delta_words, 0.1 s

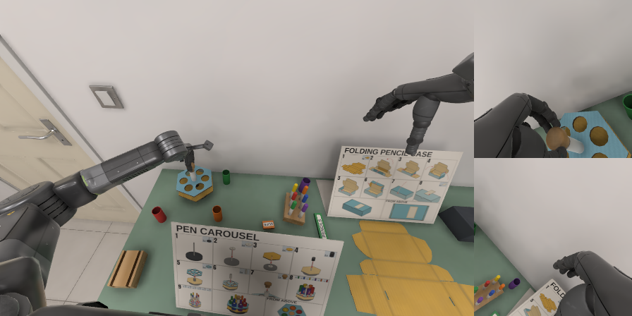R 335 231 305, 0 100 0, -17 0 98, 96, tips 15 -12 123, 21 106 124, 4 106 125, -13 107 122, -28 104 102. L -188 517 458, -1 100 -1, 17 -1 -99, 26, tips 16 -27 124, 23 -67 125, 6 -67 125, -10 -40 64, -21 -39 58. Base. Head 5 46. Camera 690, 0 72 69, 100 0 0

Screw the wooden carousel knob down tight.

R right 0 tipaway 0t500500500r500500500 L down 1 cw 28 tipright 1 close 15t500481494i499507498m500509497r500500497l501499498 B500500500 E500500
